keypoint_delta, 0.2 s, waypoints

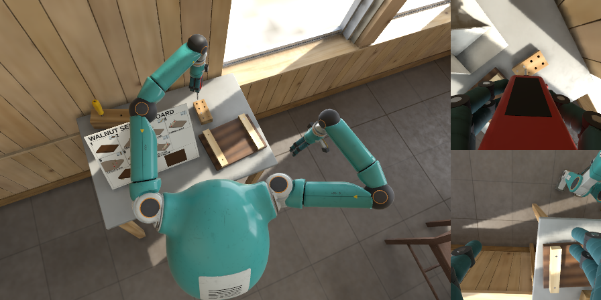R 446 1124 492, 0 100 0, -88 0 -47, 110, tips 0 -64 146, 12 63 146, -12 63 147. L -16 1075 740, 1 100 1, 24 -1 97, 35, tips 0 27 145, 12 -26 146, -12 -26 146. Base. Camera 1359, 9 92 38, 100 -9 0

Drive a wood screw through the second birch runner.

R499500500497499498505499502t500500500i500500501m500500500 L514544492496500486502500515t500468486i500526491m500526491 B500500500
